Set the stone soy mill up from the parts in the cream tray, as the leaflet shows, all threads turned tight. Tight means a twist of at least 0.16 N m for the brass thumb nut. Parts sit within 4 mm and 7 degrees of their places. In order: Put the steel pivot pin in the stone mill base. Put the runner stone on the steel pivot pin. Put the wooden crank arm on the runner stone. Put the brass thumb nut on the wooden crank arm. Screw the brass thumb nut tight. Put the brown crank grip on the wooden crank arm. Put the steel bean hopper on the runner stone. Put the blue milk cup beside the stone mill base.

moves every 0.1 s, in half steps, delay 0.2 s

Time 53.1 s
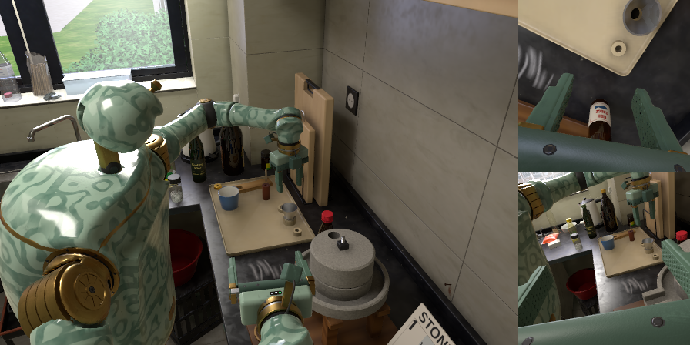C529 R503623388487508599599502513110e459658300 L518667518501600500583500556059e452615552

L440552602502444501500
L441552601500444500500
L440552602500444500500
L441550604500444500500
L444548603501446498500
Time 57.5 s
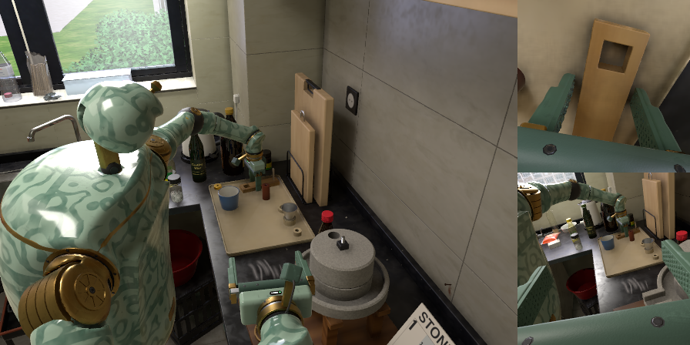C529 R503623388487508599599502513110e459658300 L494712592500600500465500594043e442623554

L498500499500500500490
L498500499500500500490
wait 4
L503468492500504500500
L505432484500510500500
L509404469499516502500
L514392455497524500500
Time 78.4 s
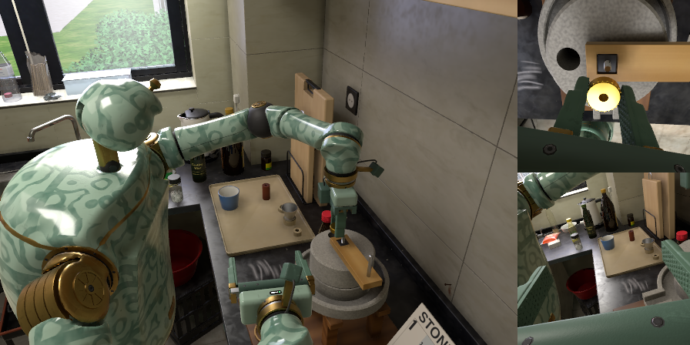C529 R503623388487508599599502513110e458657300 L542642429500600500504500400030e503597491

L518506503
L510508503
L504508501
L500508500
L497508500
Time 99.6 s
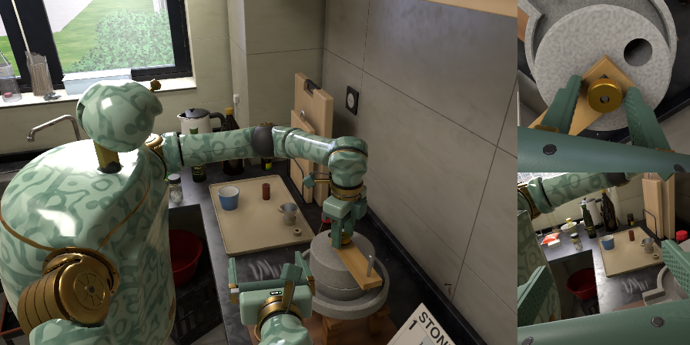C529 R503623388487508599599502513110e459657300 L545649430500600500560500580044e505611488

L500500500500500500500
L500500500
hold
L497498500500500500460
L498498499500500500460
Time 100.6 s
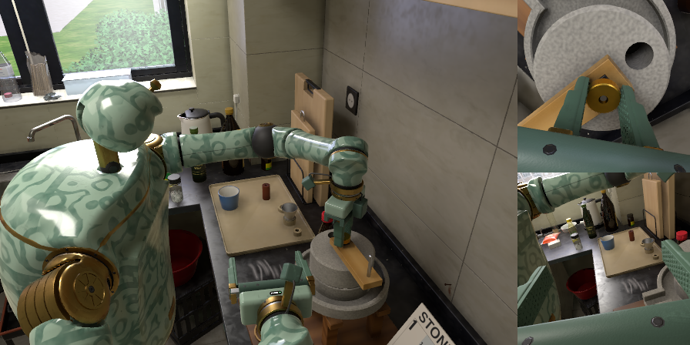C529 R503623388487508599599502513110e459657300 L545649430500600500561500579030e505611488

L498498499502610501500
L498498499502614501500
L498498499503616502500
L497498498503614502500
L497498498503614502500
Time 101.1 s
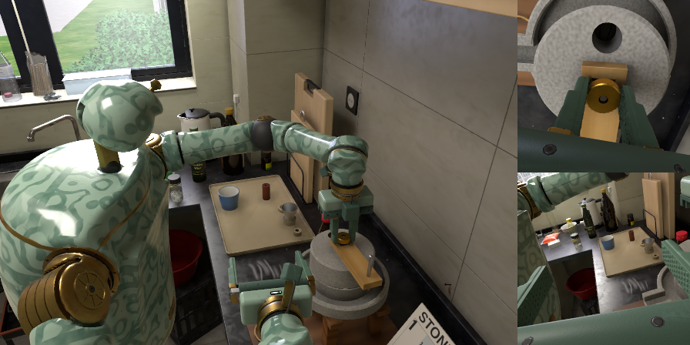C529 R503623388487508599599502513110e459657300 L545649430500600500600500491030e504605490

L496498499503616502500
L496498499502616501500
L496498499503616502500
L494496501504616501500
L494496501504614501500
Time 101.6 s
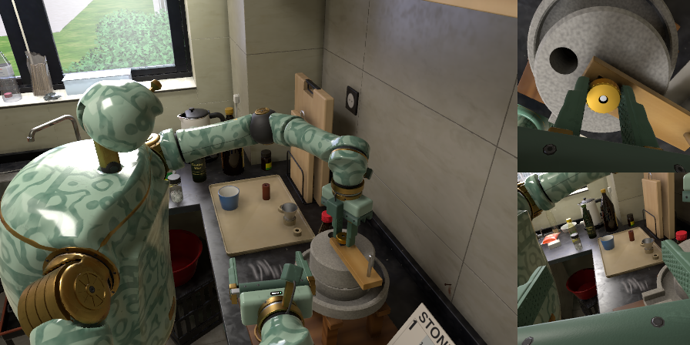C529 R503623388487508599599502513110e459657300 L546650430500600499536499407030e504600490

L494496501504616501500
L493496502504616501500e500492497
L495496504506614502500
L495496504506614502500
L496496505504614501500
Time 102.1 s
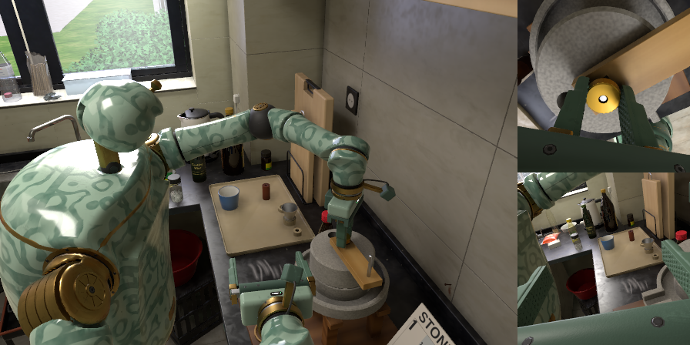C529 R503624388487508599599502513110e459657300 L545650429500600499433499426030e503597490

L496496505504614501500
L496496505506616499500
L498496506504614498500
L498496506503614500500
L500496507504614498500
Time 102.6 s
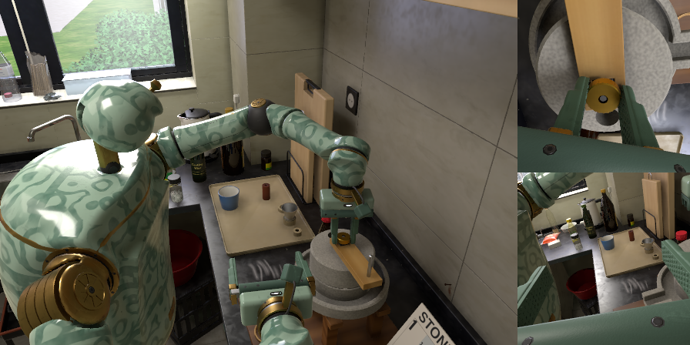C529 R503623388487508599599502513110e459657300 L545650429500600499404500527030e502594489

L501496506504614498500
L501496506506616499500
L501494506506616499500
L502494504504606501500
L502494504503564500500
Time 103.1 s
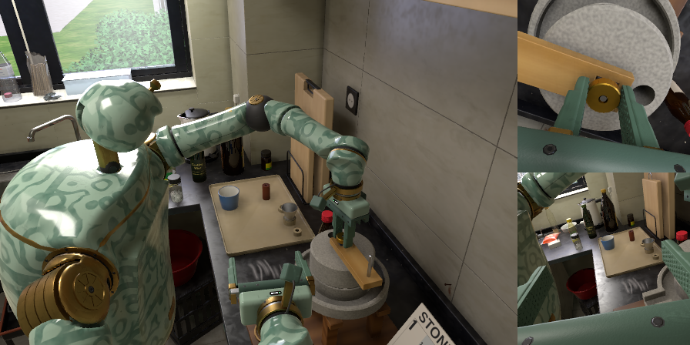C529 R503623388487508599599502513110e459657300 L545650430500600499482501598030e501591489

L502494504501522498500
hold
hold
L503494502501498498514
hold
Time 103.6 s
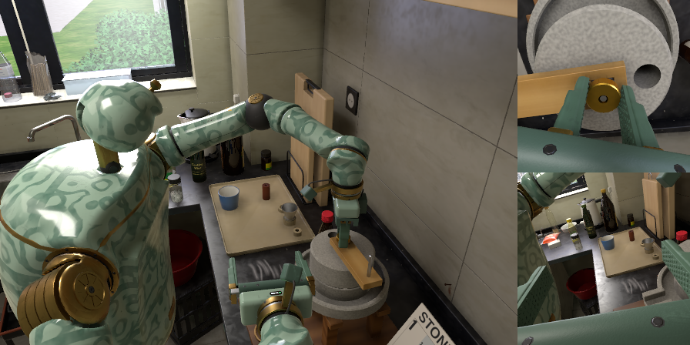C529 R503623388487508599599502513110e459657300 L544650430499600499511501599030e501591489

hold
L499500502501500498500
L499500502501492498500
L499498502500452500500
L498498499498408499500
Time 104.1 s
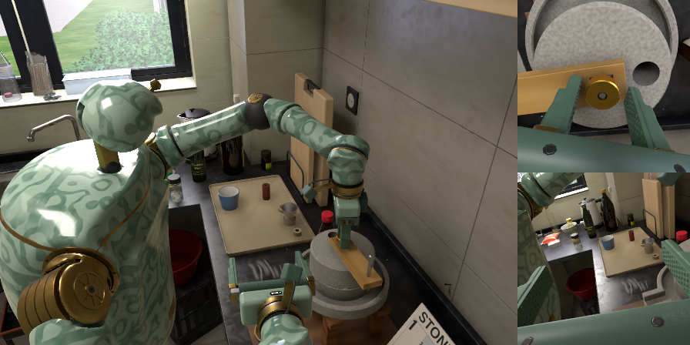C529 R503623388487508599599502513110e459657300 L545650430500600500508500600044e501590489

L498500499498388499500
L497500500497386500500e504516505
L499500502496386499500
L499500502497388498500
L498498499498388499500
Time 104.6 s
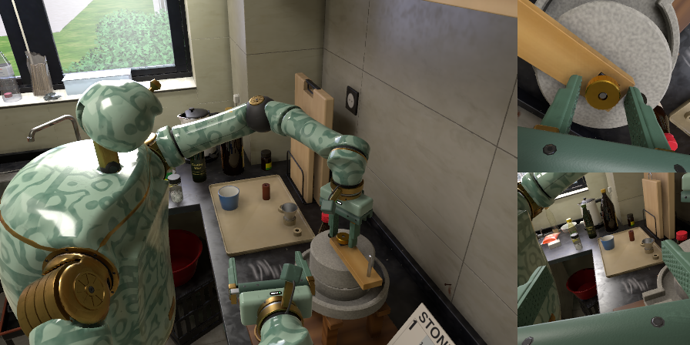C529 R503623388487508599599502513110e459658300 L545649430500600500421500561044e502593489

L498500499498388499500
L498500499498388499500
L499498502496386499500
L499498502497386498500
L497500500498388499500
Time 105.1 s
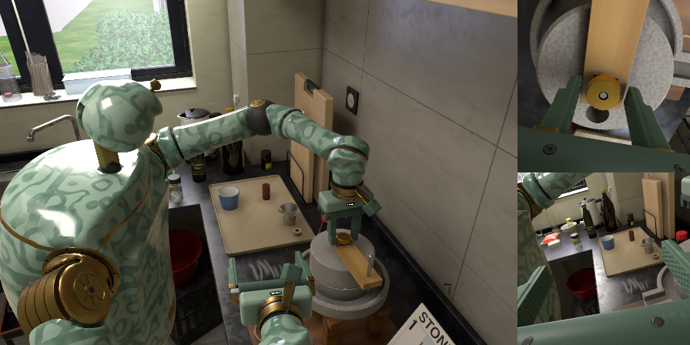C529 R503623388487508599599502513110e459657300 L545649430500600500409500458044e502595490

L498500499498388499500
L498500499498386499500
L499500502498386499500e504522501
L500500500498388499500
L500500500497386498500
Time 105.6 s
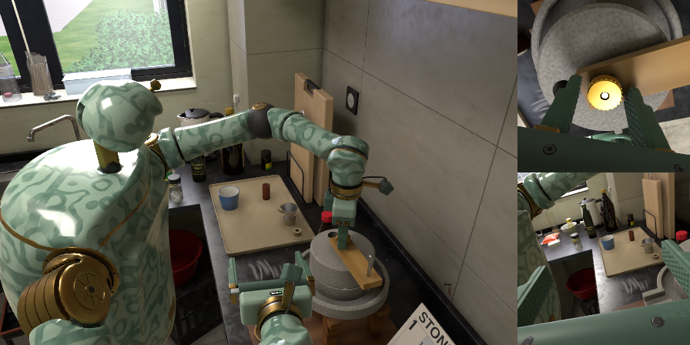C529 R503623388487508599599502513110e459657300 L545649430500600500495500400044e503599490

L498500499497388498500
L497500500497386500500
L497498500498386499500
L498498499498386499500
L498500499498388499500
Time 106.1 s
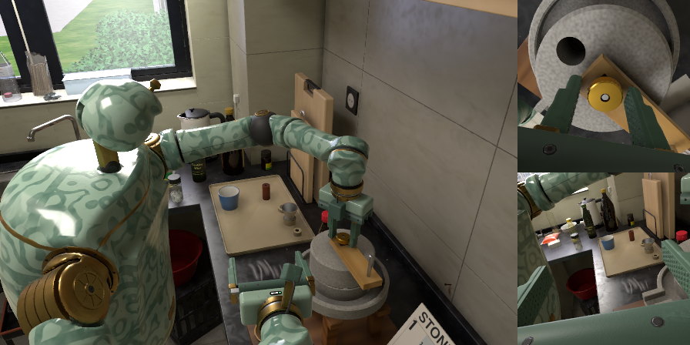C529 R503623388487508599599502513110e459657300 L545649430500600500586500450044e504603490

L499500502498388499500
L499500502498396499500
L497500500498434499500
L498500499500478500500
hold
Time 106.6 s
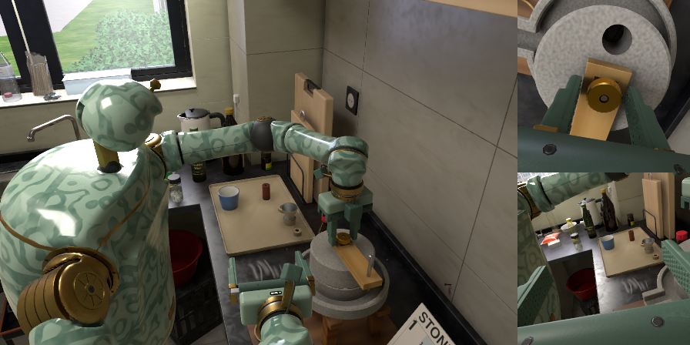C529 R503623388487508599599502513110e459657300 L545649430500600500592500539044e505607489

hold
L499498502500502500494
hold
L498498499500500500494
L498500499
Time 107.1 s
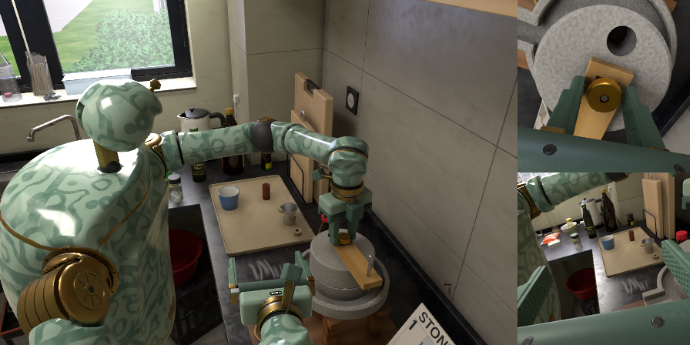C529 R503623388487508599599502513110e459657300 L545649430500600500592500540038e505607489

L498500499500500500494
hold
L497500500500508500500
L497498500500548500500
L497498500502592501494
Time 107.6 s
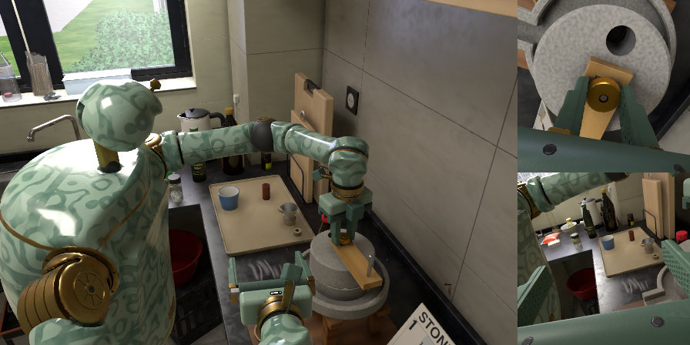C529 R503623388487508599599502513110e459657300 L545649430500600500592500538031e505607489

L497498500502610501500
L497498500503614502500
L497498500503614502500e498488499
L497498500503614502500
L496498499503616502500
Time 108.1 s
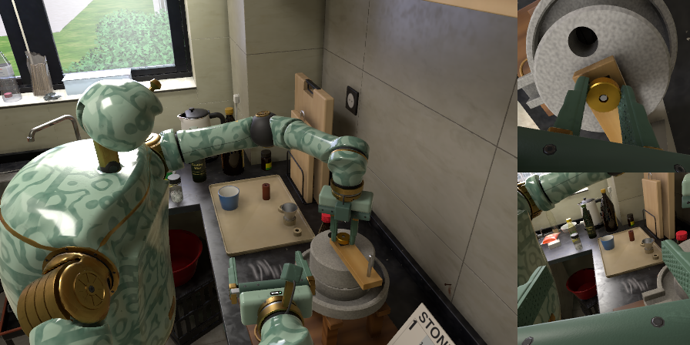C529 R503624388487508599599502513110e459657300 L545650430500600500583500444031e504603490

L496498499503616502500
L496498502503616502500
L496498502504616501500
L496498502504616501500
L496496502504614501500
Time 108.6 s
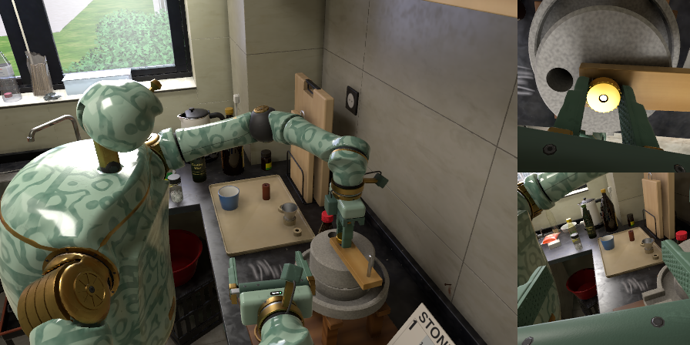C529 R503623388487508599599502513110e459657300 L545650430500600499487500401031e503598490

L496496502504614501500
L498496503504614501500
L498496503504614501500
L498496503503614500500
L498496503503614500500
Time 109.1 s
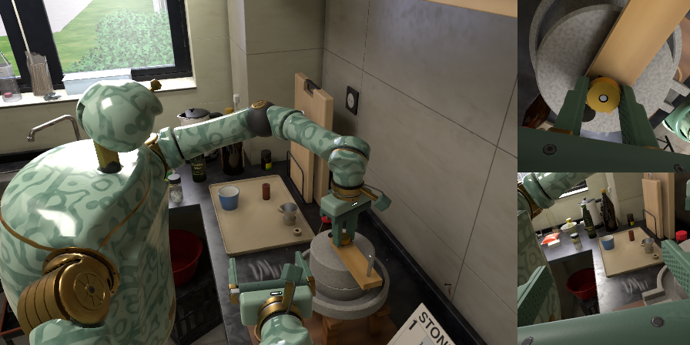C529 R503623388487508599599502513110e459657300 L545650429499600500406499465031e502595489

L499496504504616498500
L499496504504616498500
L499496504503616500500
L499496504503614500500
L499496504504606498500
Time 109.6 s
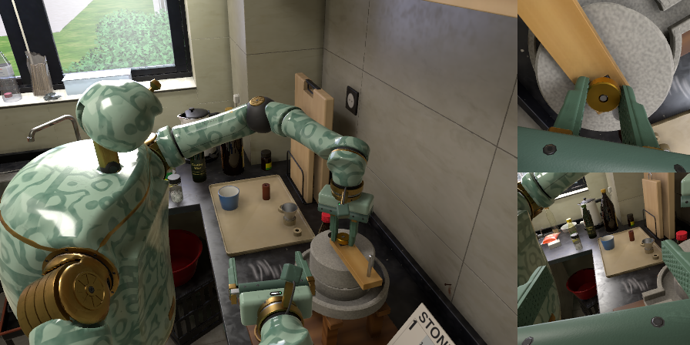C529 R503623388487508599599502513110e459657300 L545650429500600499426500568031e502592489

L500496503503568500500
L500496503503526500504
hold
L499496502500502500500
hold
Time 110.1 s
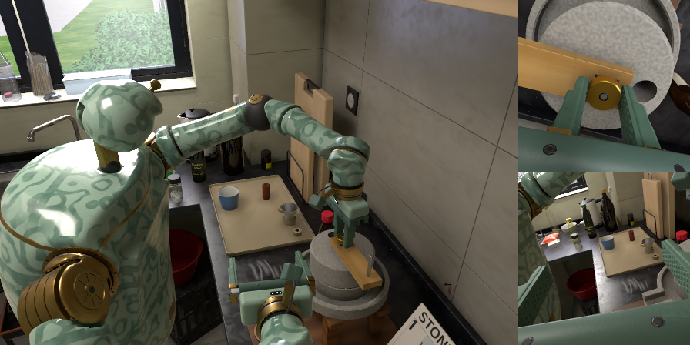C529 R503623388487508599599502513110e459657300 L545650430500600500468500595031e501591488

hold
L499496502500524500500
L499496502500542500500
L499496502500530500500
L496498502500512500500
hold
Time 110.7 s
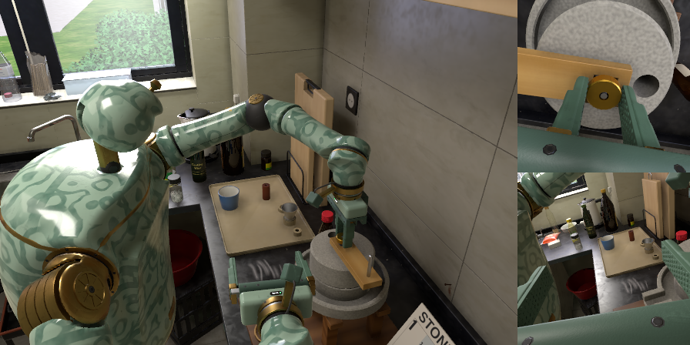C529 R503623388487508599599502513110e459657300 L545650430500600500487500599032e501590488

hold
L496498502502522501500
L496498502502542501500
L499498502503530500500
L499498502503512500500
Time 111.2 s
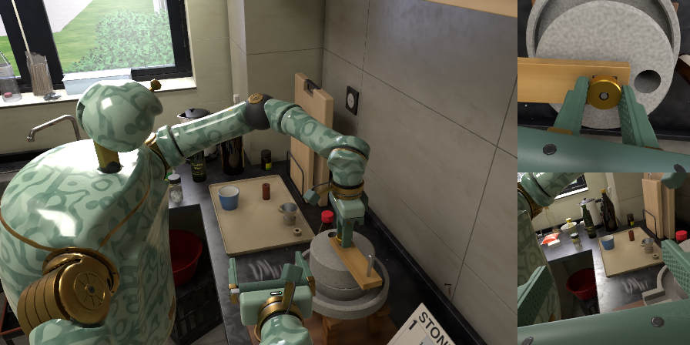C529 R503623388487508599599502513110e459657300 L545650430500600500500500600031e501590488

L498498503500504500500
hold
hold
L498498503500502500513
hold
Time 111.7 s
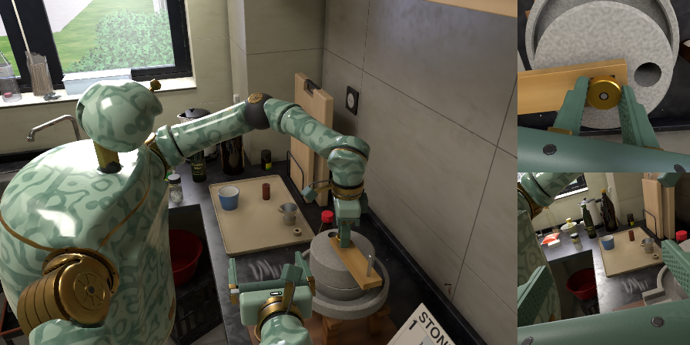C529 R503623388487508599599502513110e459657300 L545650430500600500509500600031e501590488

hold
hold
L498498499500492500500
L498498499500454500500e502510501
L498500499498414499500
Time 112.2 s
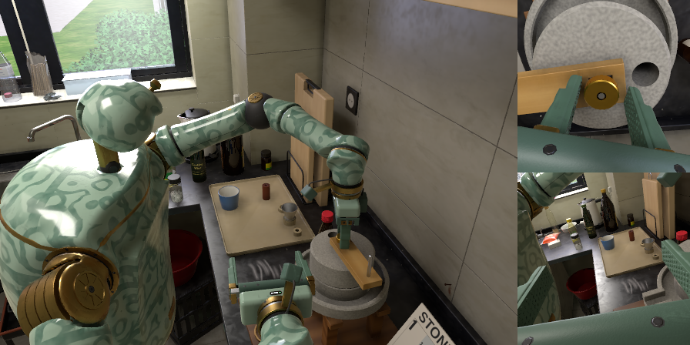C529 R503623388487508599599502513110e459657300 L545650430500600500508500600044e501590488

L500500500498398499500
L500500500497396500500
L497500500496394499500
L499500502498394499500
L499498502498394499500
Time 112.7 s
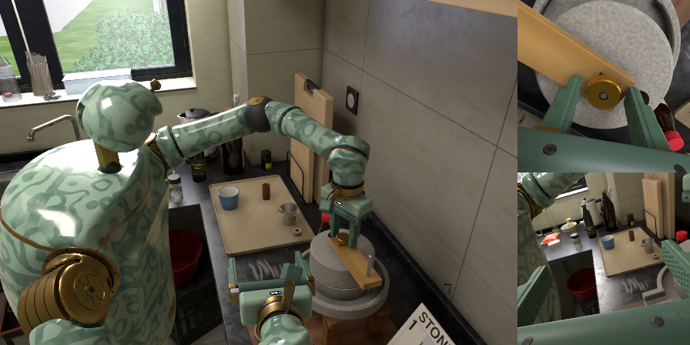C529 R503623388487508599599502513110e459657300 L545650430500600500425500566044e502593489

L498498499498394499500
L498500499498394499500
L498500499498394499500
L497500500497394498500
L499500502497396498500
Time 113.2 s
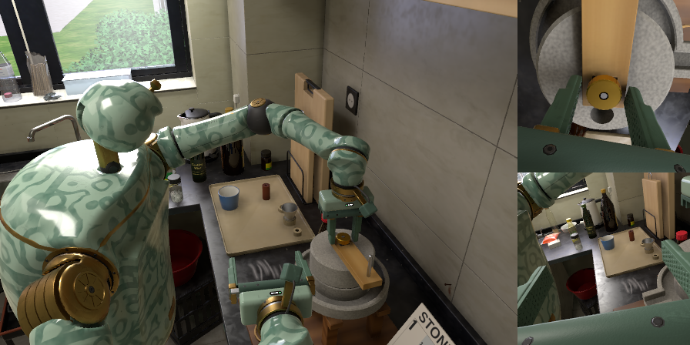C529 R503623388487508599599502513110e459657300 L545650430500600501405500470044e502594489

L500498500498394499500
L498498499497394500500e503518502
L498500499498394499500
L499500502498394499500
L499500502498396499500
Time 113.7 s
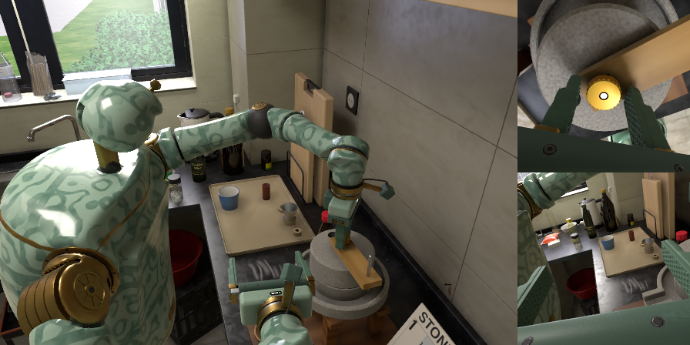C529 R503623388487508599599502513110e459657300 L545650430500600500475500403044e503598490

L497500500498402499500
L497500500498440499500
L500498500500480500500
hold
L498498499500500500500
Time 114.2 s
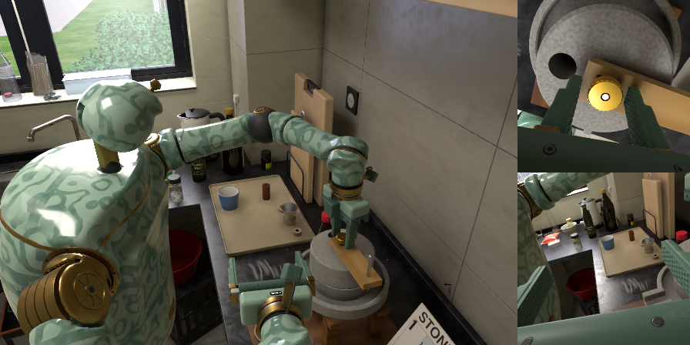C529 R503623388487508599599502513110e459657300 L545650430500600500541500409044e503600490

hold
hold
L499500502500500500497
hold
L500500500500500500497
hold
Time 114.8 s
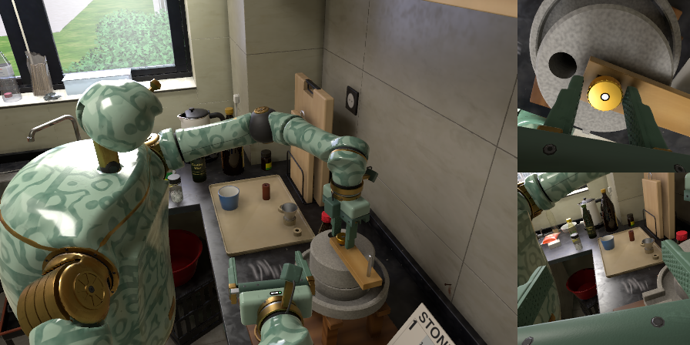C529 R503623388487508599599502513110e459657300 L545650430500600500542500409041e503600490

L498498499500502500497
hold
L499498502500500500497
hold
L499500502500500500497
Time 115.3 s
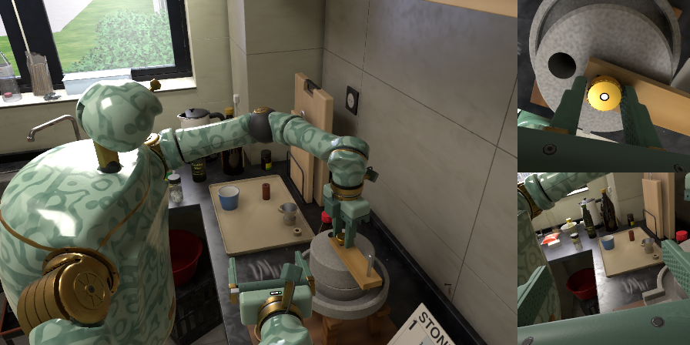C529 R503623388487508599599502513110e459657300 L545650430500600500541500409032e504600490

hold
L499500502500506500500
L499500502500544500500
L499498502502586501500
L496498502503604500500
L496498502503608500500
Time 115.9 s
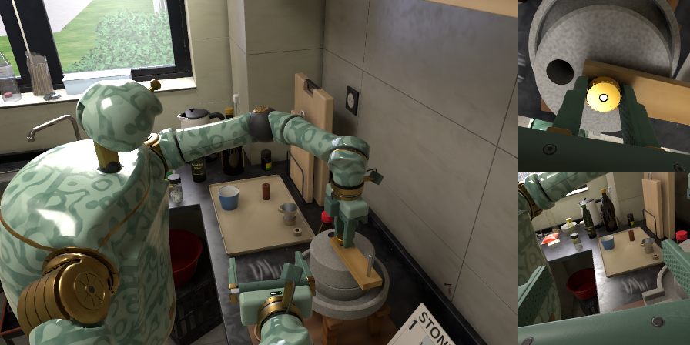C529 R503623388487508599599502513110e459657300 L545650430500600500509500400031e503599489

L499498502502608501500
L499498502502608501500
L499498502503608500500
L499498502504608501500
L499498502504608501500
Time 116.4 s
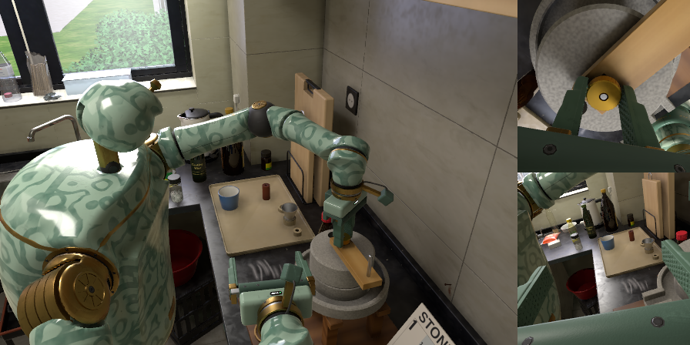C529 R503623388487508599599502513110e459657300 L545650430500600500420500441032e502595490

L500498500503608500500
L500498500503608500500
L500498500503608500500
L499500502503608500500
L497500500502600501500
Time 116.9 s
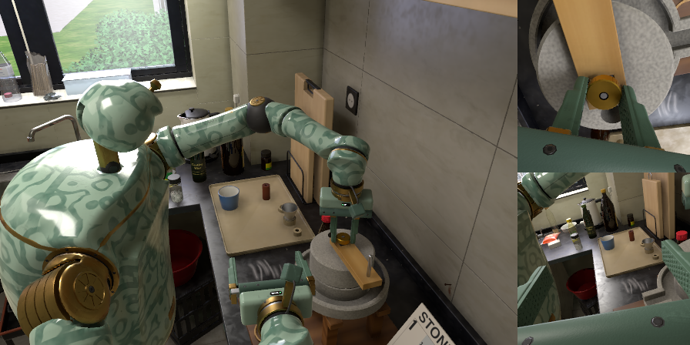C529 R503623388487508599599502513110e459657300 L545650430500600500408500539032e502592489

L497498500502562501500
L497498500
hold
L497498500500500500500
hold
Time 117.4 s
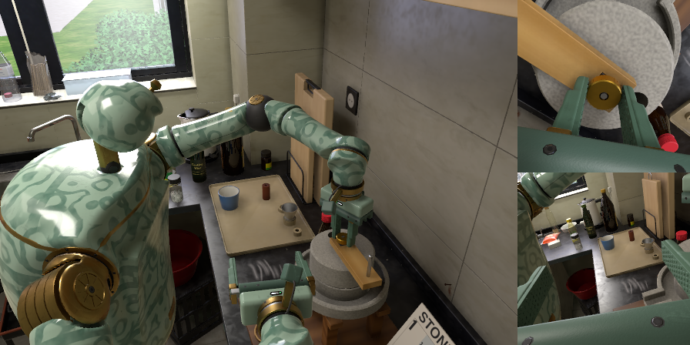C529 R503623388487508599599502513110e459657300 L545650430500600500436499577032e501591488

L497498500500504500494
L497498500500524500500
L499498502500540500494
L499498502500528500500
L499498502500512500500
hold
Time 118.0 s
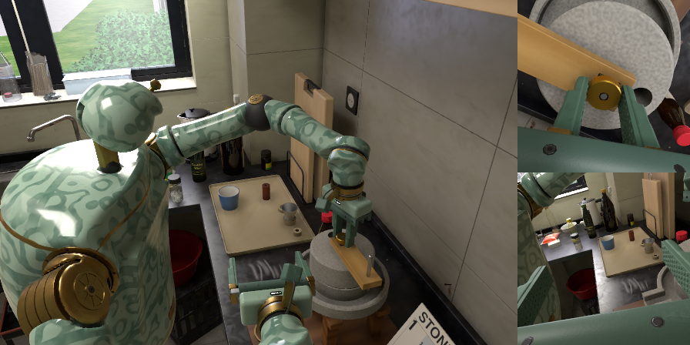C529 R503623388487508599599502513110e459657300 L545650430500600500452500588031e501591488

hold
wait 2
L499498502500502500516
hold
hold
L497498500
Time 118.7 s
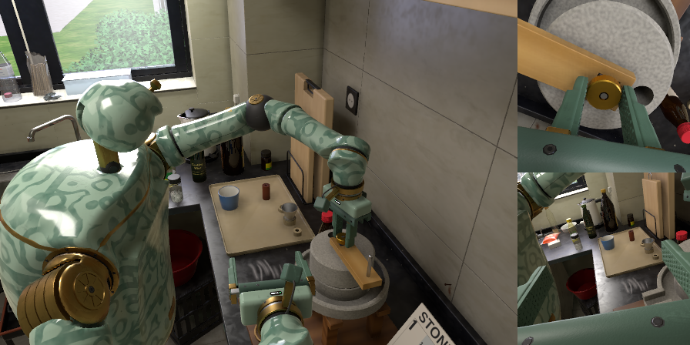C529 R503623388487508599599502513110e459657300 L545650430500600500453500588047e501591488

hold
hold
hold
L494470515500488500500e495490516
L488444536498474503500
L476448562494458505500
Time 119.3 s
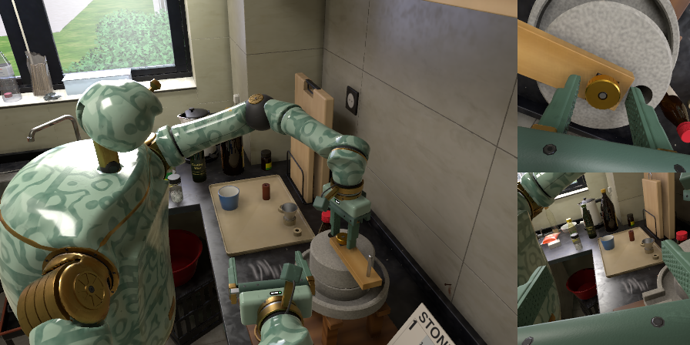C529 R503623388487508599599502513110e459657300 L545647431500600500450500587047e501590490

L470468583494444505500
L469480594492438507500
L467488596492438507500
L466496595491438506500
L467502596491438506500
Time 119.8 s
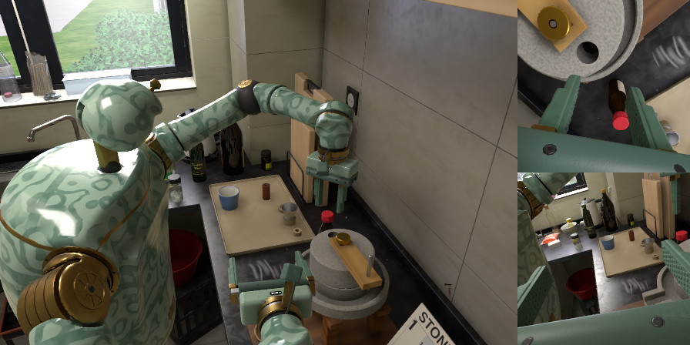C529 R503623388487508599599502513110e459657300 L538638453497600493414501551047e492588513

L469506597492438504500
L469510597490436503500
L469514594490438503500
L470518595492438501500
L472522597491436498500
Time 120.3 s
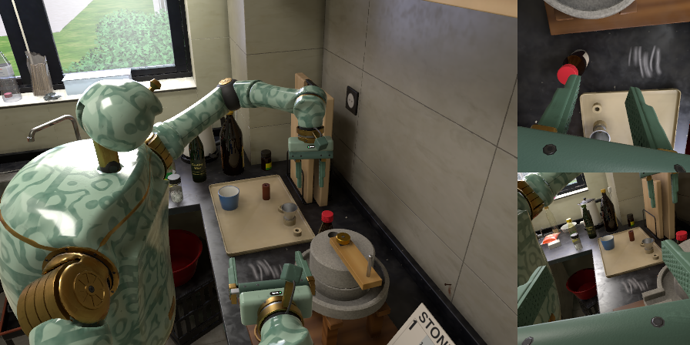C529 R503623388487508599599502513110e459657300 L530640480501599484400500494047e475595537

L471524594491438498500
L471526594492440497500
L473528595492440497500
L474532593494438495500
L474534593495438494500
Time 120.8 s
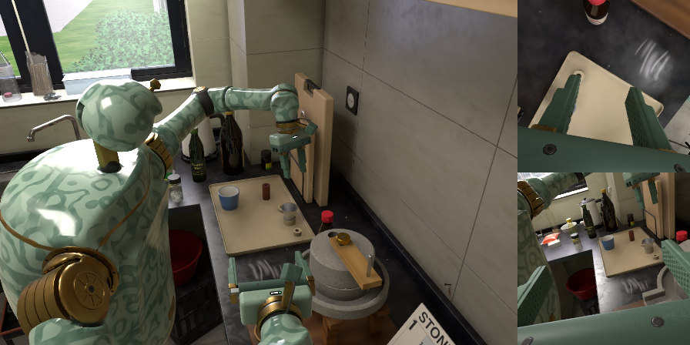C529 R503623388487508599599502513110e459657300 L523647507515597480422500438047e451607552

L474538593495438494500
L474540593498438493500
L474544593498438493500
L474546591499440492500
L473550588499440492500e442524496
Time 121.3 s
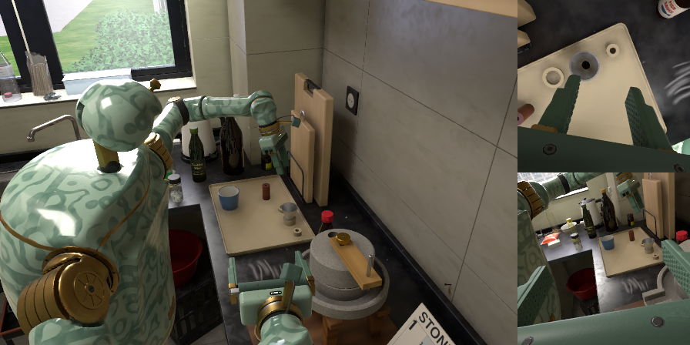C529 R503623388487508599599502513110e459657300 L517658533531595490471500404047e429616556

Re502504501 L473554588502438491500e450526497
L475560586502438491500
L477562583502438491500
L474568581503438492500
L475570576506438492500
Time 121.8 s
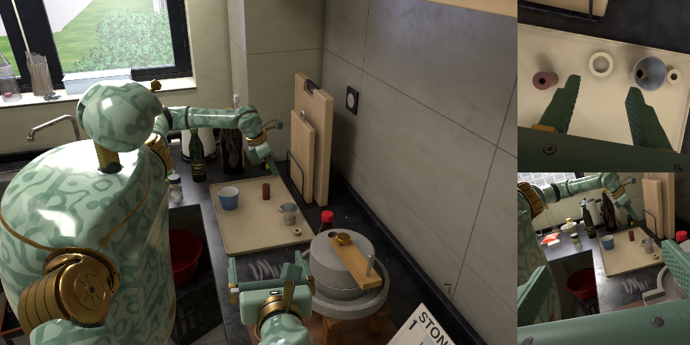C529 R503623388487508599599502513110e459658300 L510674557538592511530499405047e416621555

L476574572508438493500
L478570561508444493500
L487542538505466496500
L496512512501488498500
L500500500501498498500
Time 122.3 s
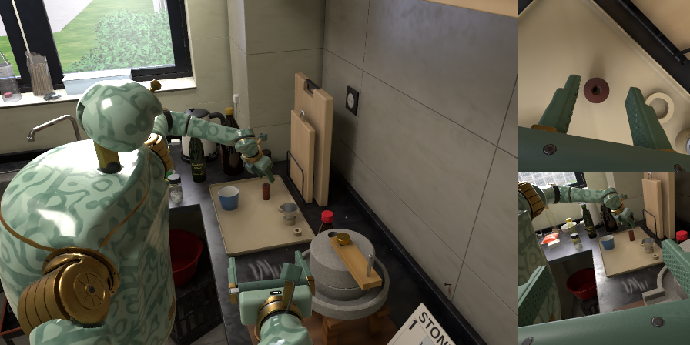C529 R503623388487508599599502513110e459658300 L505691574532588534573500431047e418621555

hold
hold
hold
L500498500
L500506500
L500520500e513490502
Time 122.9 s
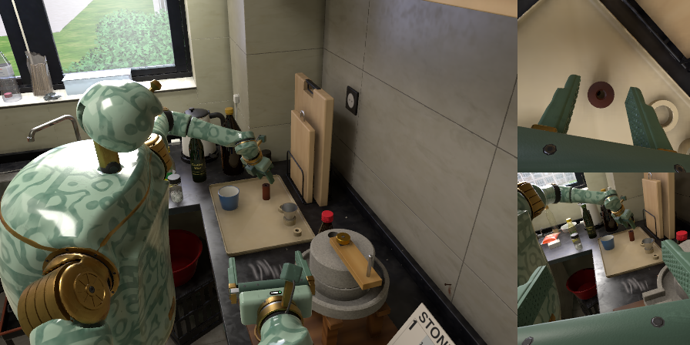C529 R503623388487508599599502513110e459658300 L505692574532588535573500432047e418621555

L500532500
L500534500
L500534500
L498532499
L497524500
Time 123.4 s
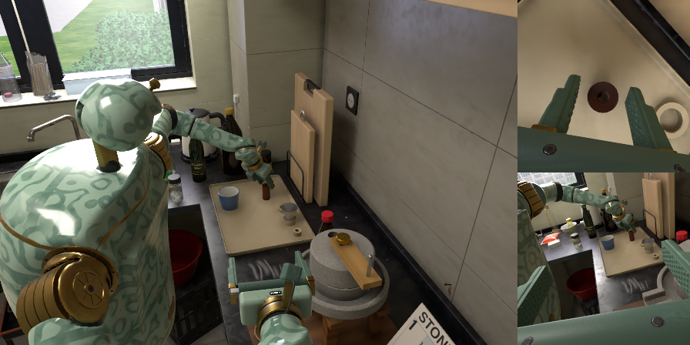C529 R503623388487508599599502513110e458657300 L506700574532588535573500432047e422620556

L498514499
L498506499
hold
hold
L500500500500500500460
